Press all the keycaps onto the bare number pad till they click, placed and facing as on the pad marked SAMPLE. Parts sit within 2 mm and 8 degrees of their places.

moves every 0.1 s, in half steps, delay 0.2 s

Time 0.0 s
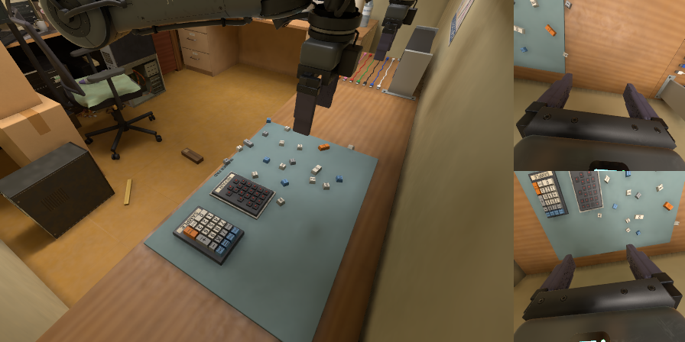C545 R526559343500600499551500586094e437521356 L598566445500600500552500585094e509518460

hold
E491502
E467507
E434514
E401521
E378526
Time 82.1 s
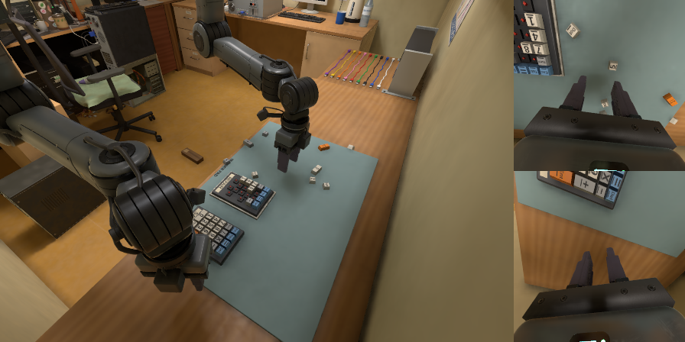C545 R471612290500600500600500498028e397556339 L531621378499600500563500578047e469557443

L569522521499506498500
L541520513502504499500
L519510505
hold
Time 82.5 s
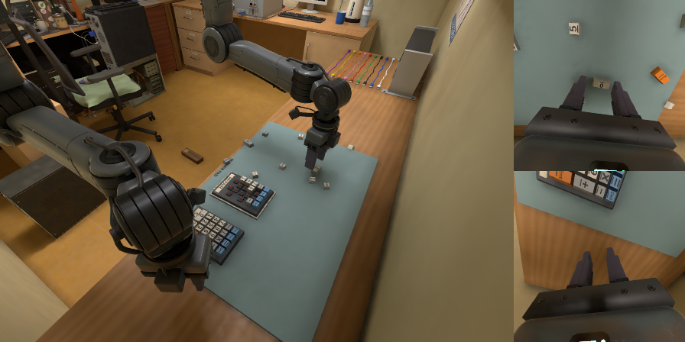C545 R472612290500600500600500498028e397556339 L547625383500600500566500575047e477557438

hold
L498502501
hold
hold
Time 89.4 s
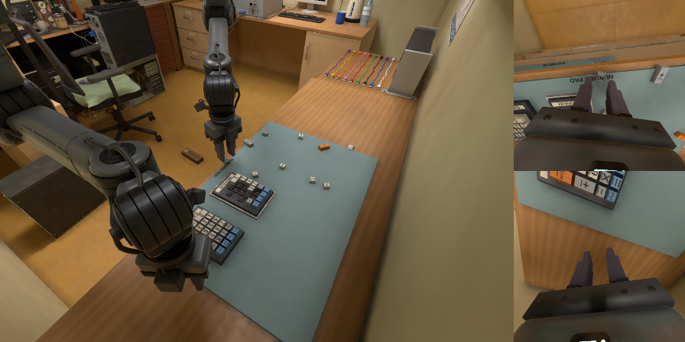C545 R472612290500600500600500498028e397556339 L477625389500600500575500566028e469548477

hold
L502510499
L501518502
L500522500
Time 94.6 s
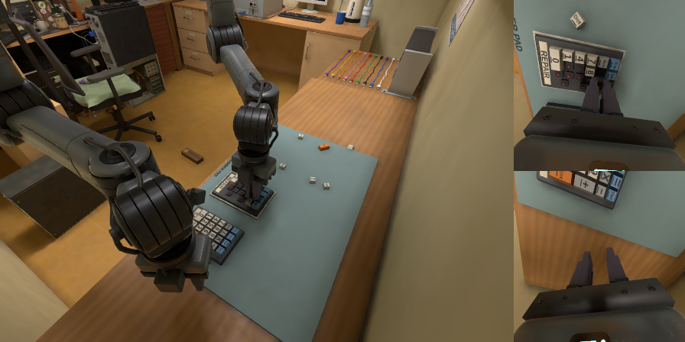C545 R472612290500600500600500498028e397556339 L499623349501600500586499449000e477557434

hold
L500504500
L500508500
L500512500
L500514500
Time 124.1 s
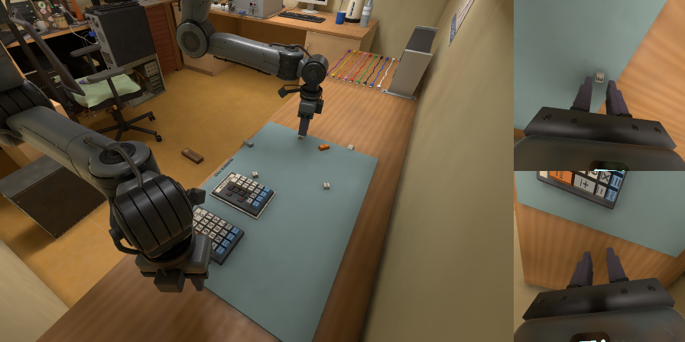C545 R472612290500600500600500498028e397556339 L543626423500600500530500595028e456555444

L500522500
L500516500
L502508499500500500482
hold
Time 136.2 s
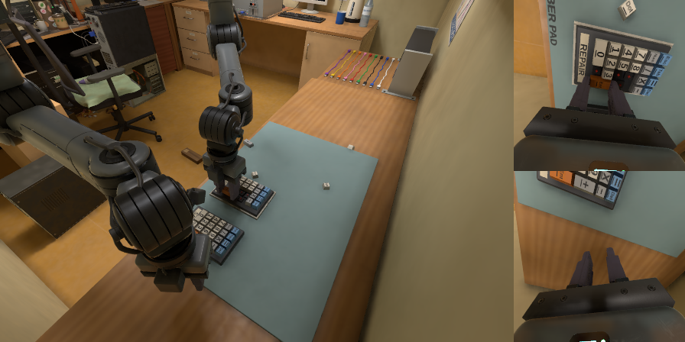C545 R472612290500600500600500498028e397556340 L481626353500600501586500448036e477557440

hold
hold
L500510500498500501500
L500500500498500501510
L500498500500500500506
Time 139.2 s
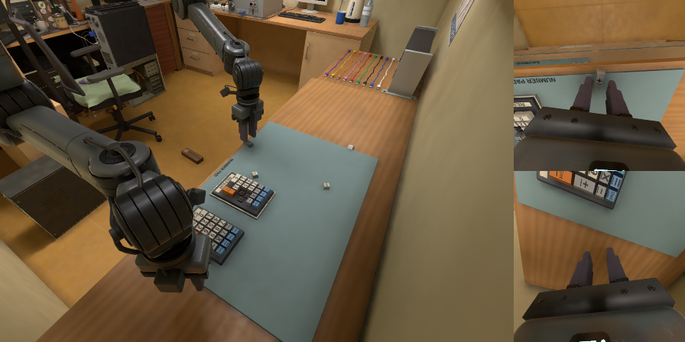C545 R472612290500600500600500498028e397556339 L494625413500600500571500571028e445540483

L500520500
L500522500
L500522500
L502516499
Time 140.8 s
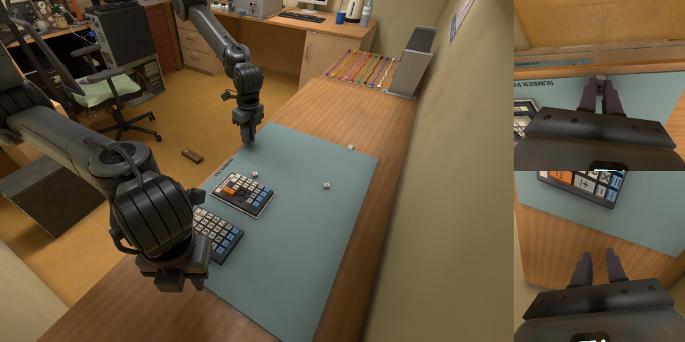C545 R472612290500600500600500498028e397556339 L494626413500600500573500568016e445541482

L497474450500564500500
L496488437500580500500
L497496431500590500500
L495500428501594502500
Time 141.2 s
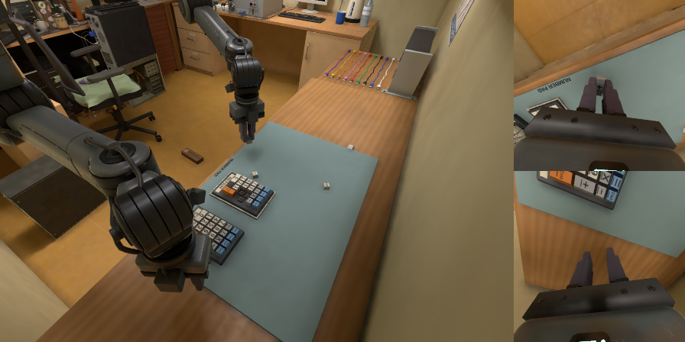C545 R472612290500600500600500498028e397556339 L493620401501600500598499520016e454544480

L494500426501592502500
L494500426498592501500
L495500428498594501500
L495500428500594500500
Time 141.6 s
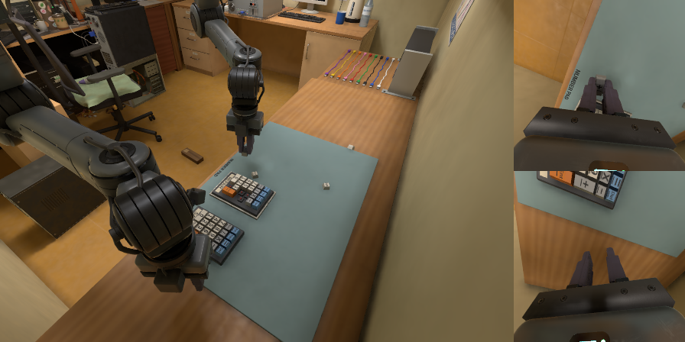C545 R472612289500600500600500498028e396556339 L492620385500600500587500451016e462552468

L495500428500594500500
L495500428501594502500
L495500428501594502500
L496500425500594500500
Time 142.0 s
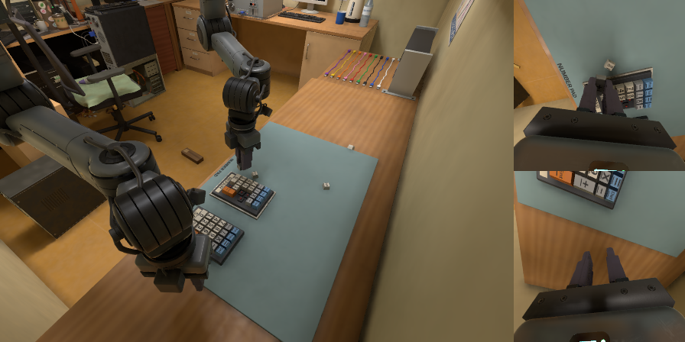C545 R472612290500600500600500498028e396556339 L492620371500600500541500409016e469556451

L496500429500592500500
L496500437500584500500
L497502445500570500500e530496446
L497506462500550500500e523496469
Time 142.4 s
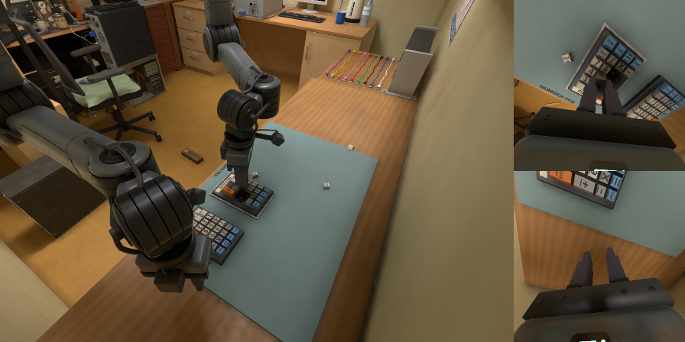C545 R472612289500600500600500498028e396556339 L491620355500600500473500404016e477557434

L498510478500530500500
L499506491498514501500
hold
hold
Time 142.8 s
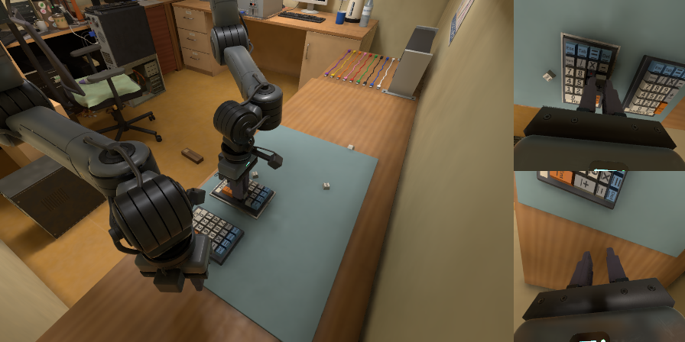C545 R472612289500600500600500498028e396556339 L490622349500600500448500415016e482556429

hold
hold
L501508497500500500490
L501516497
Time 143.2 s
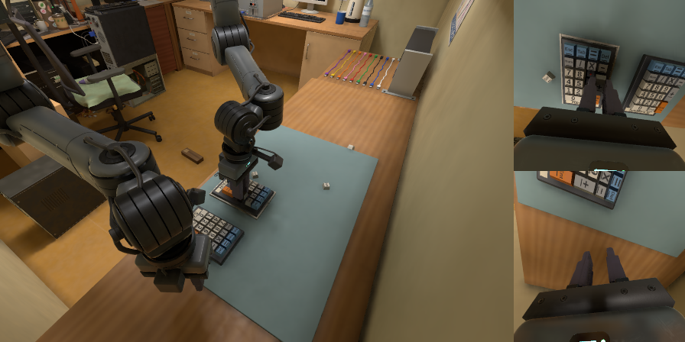C545 R472612290500600500600500498028e397556339 L490622349500600500448500414016e482556429

L502518499
L502516499
L500516500
L500518500
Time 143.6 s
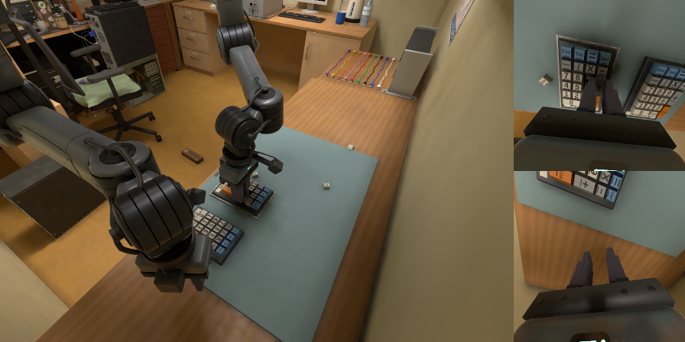C545 R472612290500600500600500498028e397556339 L490625349500600500448500415016e486555429

L500522500
L502524499
hold
L502522499
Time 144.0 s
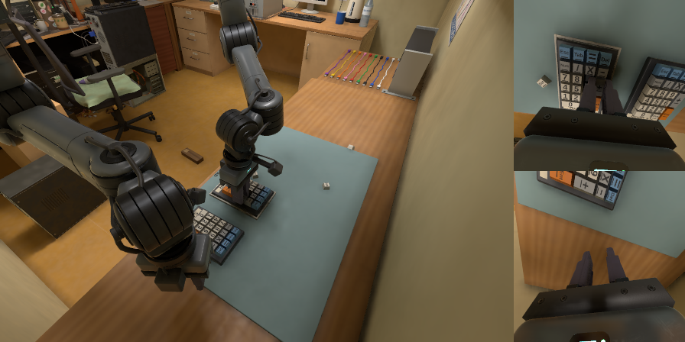C545 R472612290500600500600500498028e397556340 L490626349500600500448500415016e488555429

hold
hold
L500510500
L500500500500500500510
L500498500500500500506
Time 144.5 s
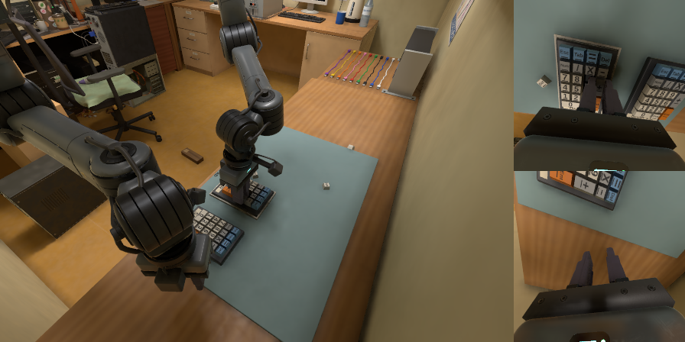C545 R472612290500600500600500498028e397556339 L490626349500600500448500414016e487555429

hold
hold
hold
hold
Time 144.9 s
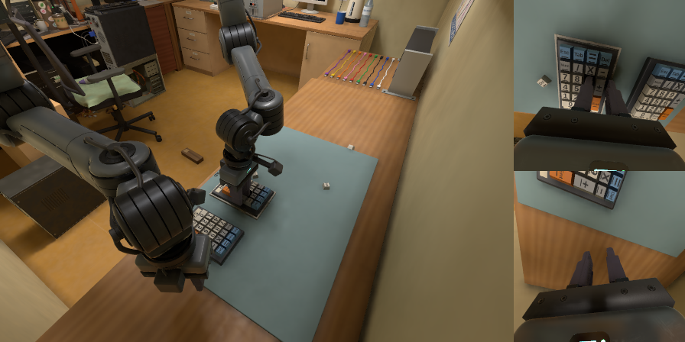C545 R472612289500600500600500498028e396556339 L490626349500600500448500414022e487555429

L500498500
L499488498
L502478499
L513478502500496500500
L528482507500492500506
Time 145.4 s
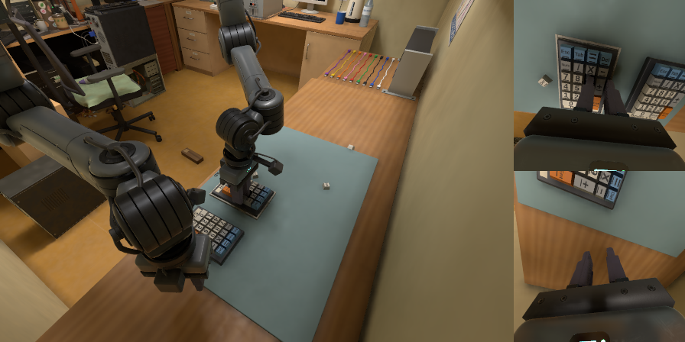C545 R472612290500600500600500498028e396556339 L491624349500600500448500414022e484556429

L553486514500486500500
L575492519502480499500e493502507
L596496523502474499500
L607498526500472500500
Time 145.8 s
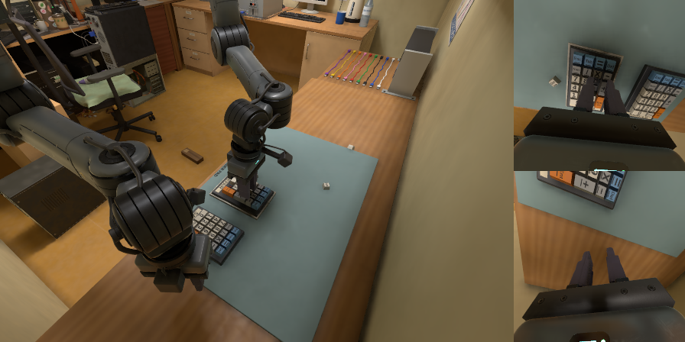C545 R472612289500600500600500498028e397556339 L502620352500600500457500410024e481556429

L614500529499470498500
L614500529499470498500
L614500529500470500500
L610502526500470500500
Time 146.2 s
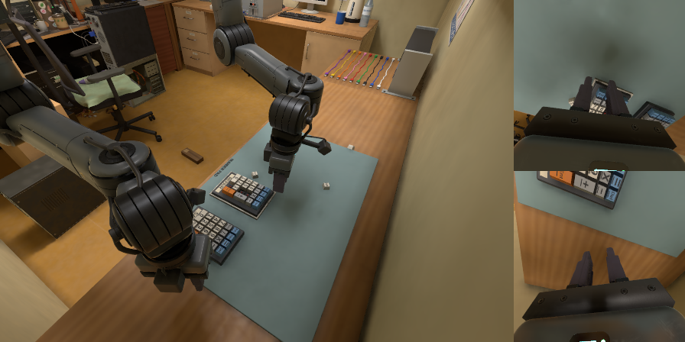C545 R472612289500600500600500498028e397556339 L523620357500600500476500403028e488555429

L601510522501474497500
L586518522501478497500
L560520517500484500500
L536518509500490500500
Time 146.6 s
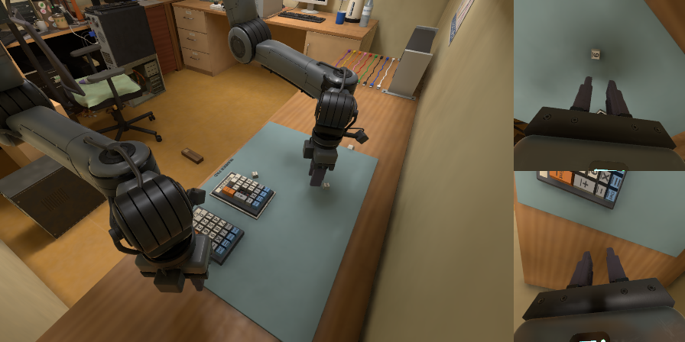C545 R472612290500600500600500498028e397556339 L546622363500600500497500400028e501551429

L515512502
hold
hold
hold
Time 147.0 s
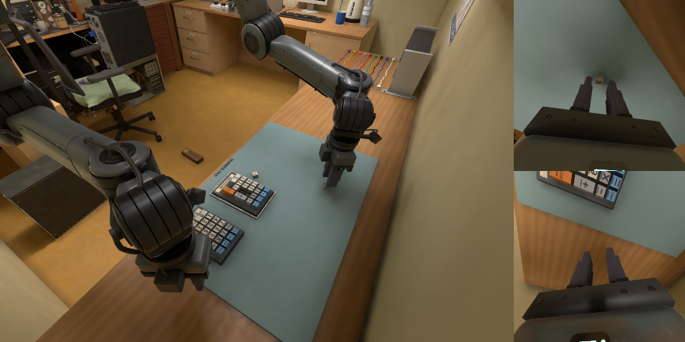C545 R472612290500600500600500498028e397556339 L553625364500600500503500400028e505550429

L497510499
L496518500
L496522500
L497524499
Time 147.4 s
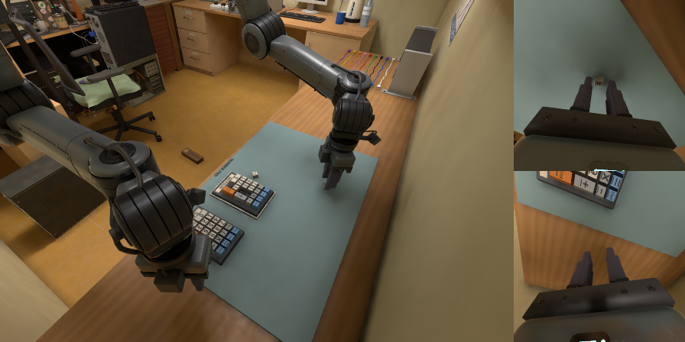C545 R472612290500600500600500498028e397556339 L552628365500600500503500400028e505550430

L498518501
L500508500500500500482
hold
hold
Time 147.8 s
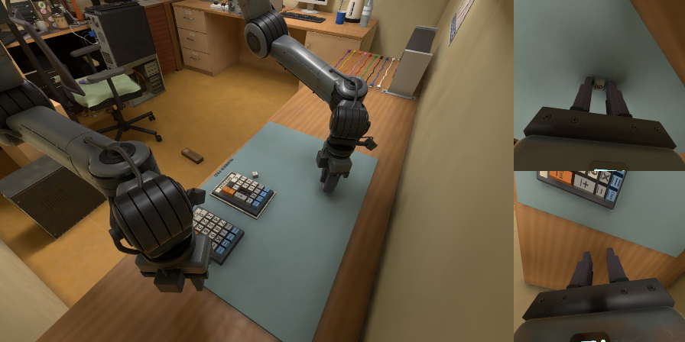C545 R472612290500600500600500498028e397556339 L552631364500600500503500400028e506549430

L500500500
hold
hold
L500498500
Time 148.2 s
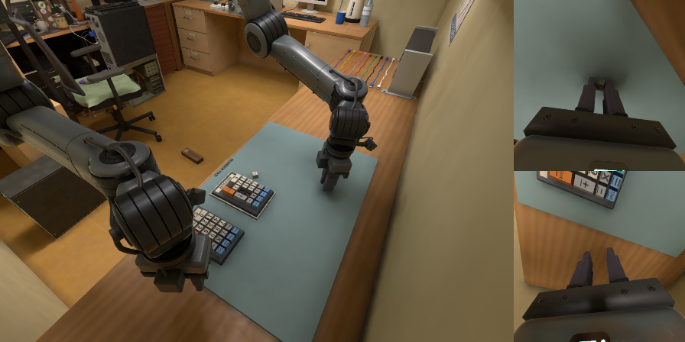C545 R472612290500600500600500498028e397556339 L552631364500600500503500400017e506549430

L500492500
L497480499
L485466498500494500500
L468456494500484500500
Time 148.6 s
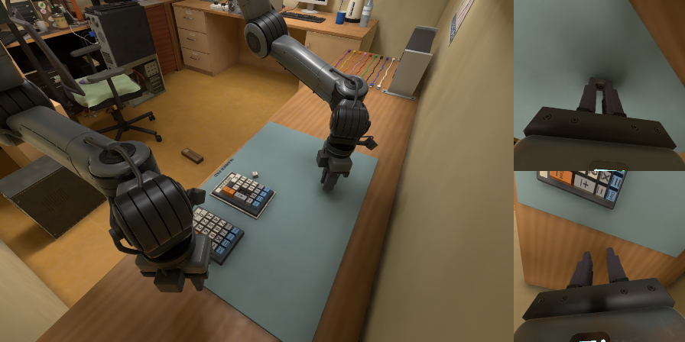C545 R472612290500600500600500498028e397556339 L552629364500600500503500400016e506550430

L439462486500470500500
L413474481500456500500
L388488478500444500500
L374498474500438500500
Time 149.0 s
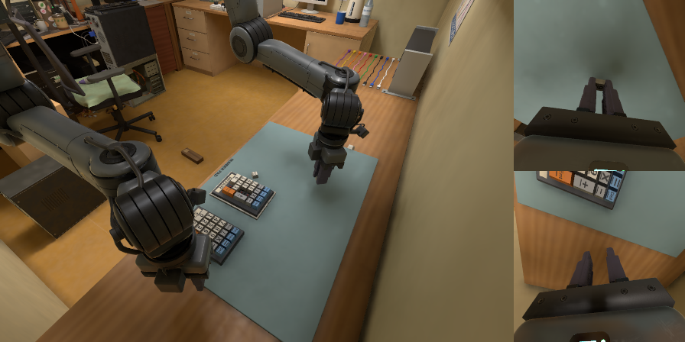C545 R472612289500600500600500498028e397556339 L540620362500600500525500403016e491554429

L368502473500436500500
L373502473500436500500
L384502475498442501500
L400502479498450501500
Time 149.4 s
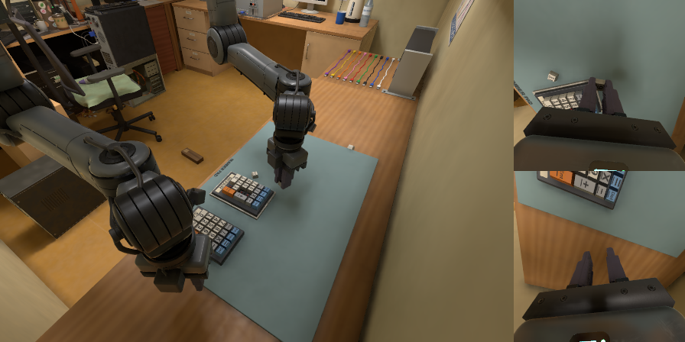C545 R471612290500600500600500498028e397556339 L508620355501600500571500430016e477557435

L431506486500466500500
L459510490500480500500
L483508496501490502500
hold
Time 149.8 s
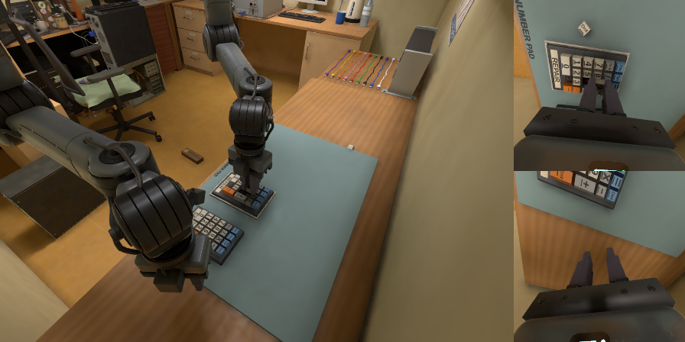C545 R472612290500600500600500498028e397556339 L495622352501600500585500448016e475557438

hold
L500500500
hold
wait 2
L502506499
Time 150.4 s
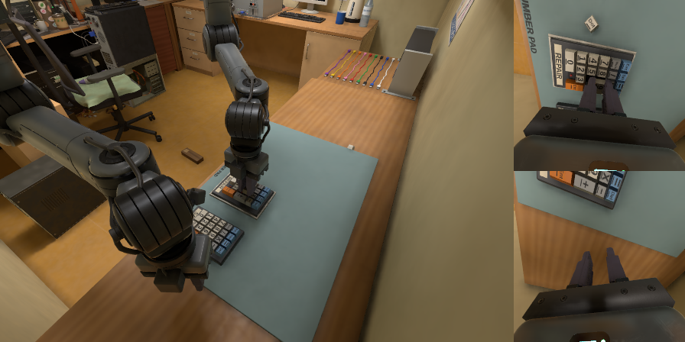C545 R472612290500600500600500498028e397556339 L495622352500600500586500448016e474557438

L503510498
L502510499
L500508500
hold
L500502500499500498510
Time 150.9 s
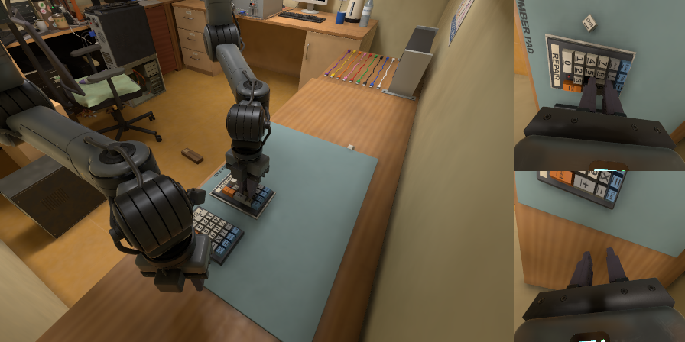C545 R472612290500600500600500498028e397556339 L495624352500600501585500448016e475557437

L500502500499500498506
hold
hold
hold
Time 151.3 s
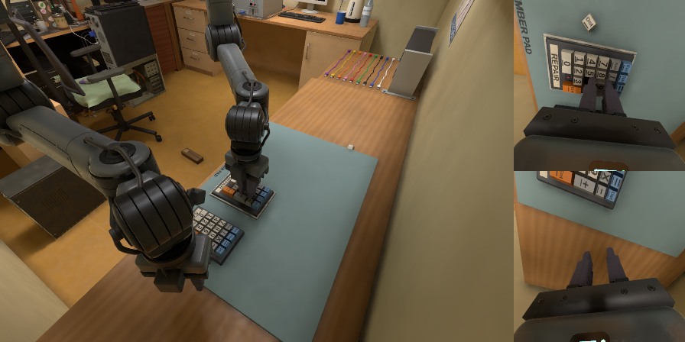C545 R472612290500600500600500498028e397556339 L495624352501600500585499448016e476557438

hold
hold
hold
L498496501
L498492501500500500478
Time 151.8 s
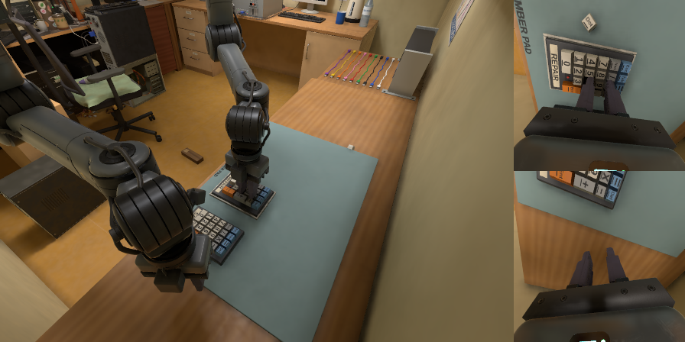C545 R472612289500600500600500498028e397556339 L495624352501600500586499448022e476557438

L500494500
hold
hold
hold
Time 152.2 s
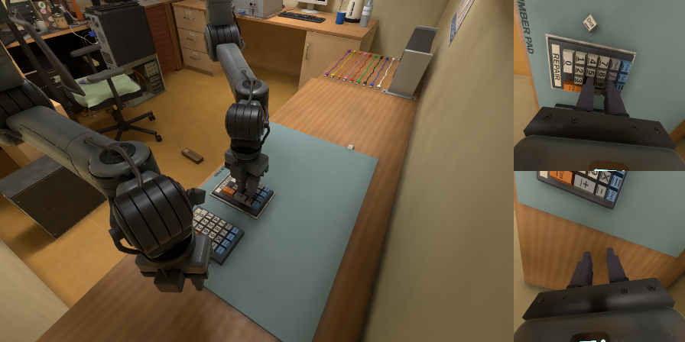C545 R472612290500600500600500498028e397556339 L495623352501600500586499448022e475557438

hold
hold
hold
hold
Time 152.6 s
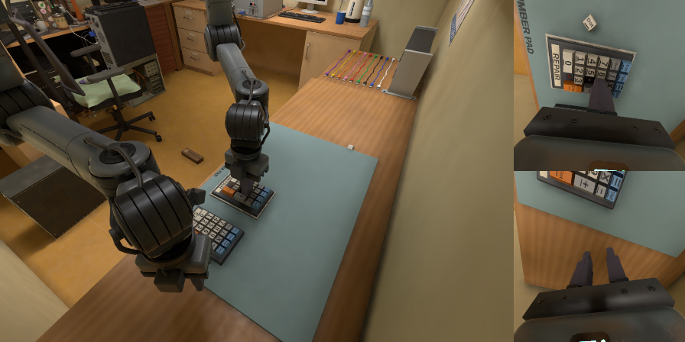C545 R472612290500600500600500498028e397556339 L495623352501600500586499448000e475557438

L500504500
L500508500
L500512500
L500514500
L500520500
L500522500
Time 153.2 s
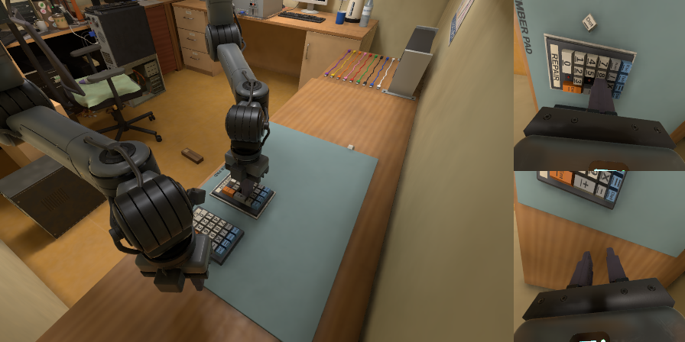C545 R472612290500600500600500498028e397556339 L495624352501600500585499448000e476557438

L501524502
hold
hold
L500524500500500500500
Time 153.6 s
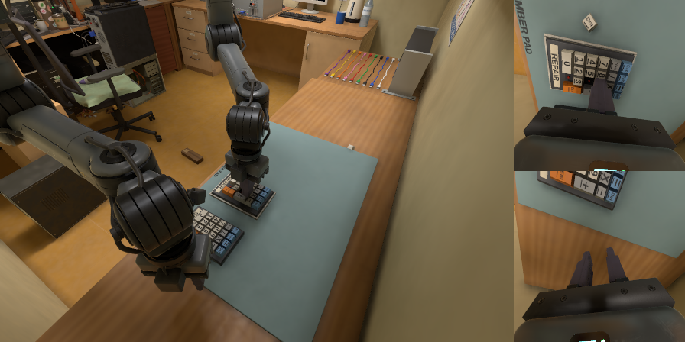C545 R472612290500600500600500498028e397556340 L495624352500600500585500448000e476557438

hold
L500522500
L501508502
L501494502500498500500
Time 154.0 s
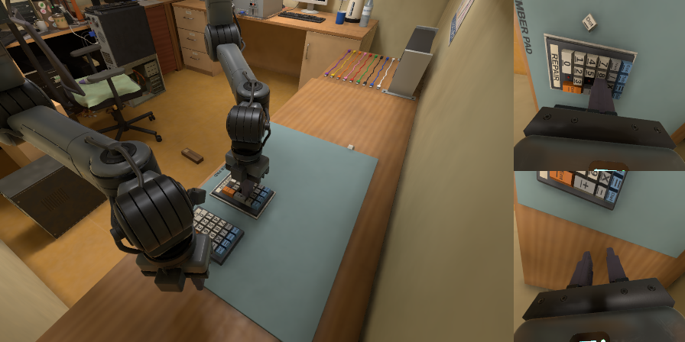C545 R472612290500600500600500498028e397556340 L495624352500600500585500448000e475557437

L503484512499488498500
L505480527499474498528
L512486554500452500500
L515494573500430500500
